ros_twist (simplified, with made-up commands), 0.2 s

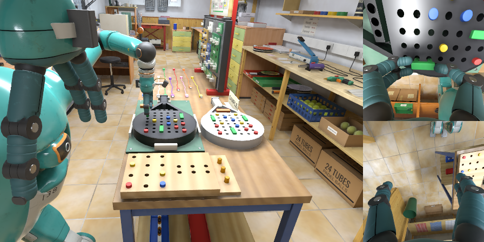R 353 -262 309, 0 0 -100, 0 100 0, 126, tips 0 -75 146, 12 74 147, -12 74 147. L 327 367 66, 0 1 -100, 11 -99 -1, 38, tips 0 28 129, 12 -28 130, -12 -27 130. Base. Camera 485 -477 445, -2 90 -44, 100 4 4

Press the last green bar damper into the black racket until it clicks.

right_twist: {linear: {x: 0.000, y: 0.000, z: 0.000}, angular: {x: 0.00, y: 0.00, z: 0.00}}
right_gripper: {position: 0.126}
right_thumb: {thumb_x: 0.000, thumb_y: 0.000, thumb_z: 0.000}
right_index: {index_x: 0.000, index_y: 0.000, index_z: 0.000}
right_middle: {middle_x: 0.000, middle_y: 0.000, middle_z: 0.000}
left_twist: {linear: {x: -0.001, y: 0.000, z: -0.010}, angular: {x: 0.00, y: 0.00, z: 0.04}}
left_gripper: {position: 0.023}
left_thumb: {thumb_x: 0.000, thumb_y: 0.000, thumb_z: 0.000}
left_index: {index_x: 0.000, index_y: 0.000, index_z: 0.000}
left_middle: {middle_x: 0.000, middle_y: 0.000, middle_z: 0.000}
cmd_vel: {linear: {x: 0.000, y: 0.000}, angular: {z: 0.00}}
